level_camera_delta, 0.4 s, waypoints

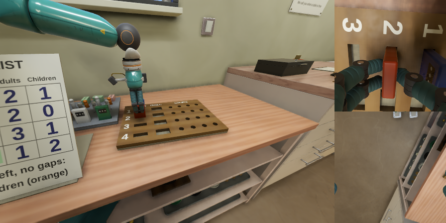R 284 -234 -82, 0 100 0, -70 0 72, 126, tips 0 -75 146, 12 74 147, -12 74 147. L -113 215 394, 1 100 0, -22 0 97, 11, tips 0 14 145, 12 -14 146, -12 -14 146. Base. Head 46 30. Camera 1060, 0 51 86, 100 0 0

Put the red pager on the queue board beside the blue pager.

R500500499500500500500 L500499500500501500507t500504500i500495500m500495500 B500500500
